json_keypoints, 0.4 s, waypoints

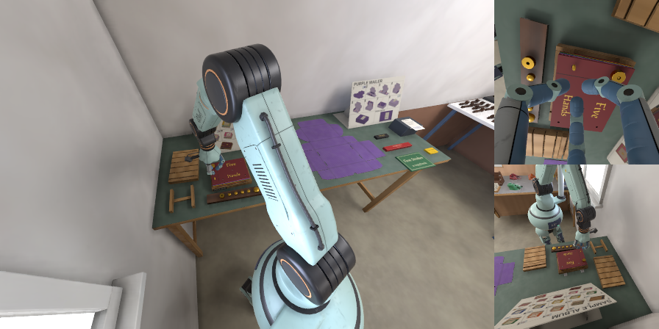R 490 -64 122, 0 -1 -100, 67 -74 1, 17, tips 0 -18 145, 14 8 144, -14 8 144. Base. Head -43 50. Camera 26 157 731, 47 -45 -76, -69 -73 0
{"arm": {"points": [490.0, -63.0, 241.5, 477.7, -49.9, 121.4, 502.9, -77.6, 121.6], "thumb": [0.0, -18.1, 144.6], "index": [13.8, 8.1, 143.8], "middle": [-13.9, 8.3, 143.9]}, "base": [0.0, 0.0, 0.000], "head": [-0.757, 0.865]}

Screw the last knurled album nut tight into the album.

{"arm": {"points": [415.3, -34.5, 200.1, 391.4, -27.0, 80.2, 438.3, -41.3, 79.9], "thumb": [0.0, -22.9, 146.3], "index": [19.3, 11.2, 146.3], "middle": [-19.5, 11.6, 146.6]}, "base": [0.3, -0.1, 0.000], "head": [-0.755, 0.865]}
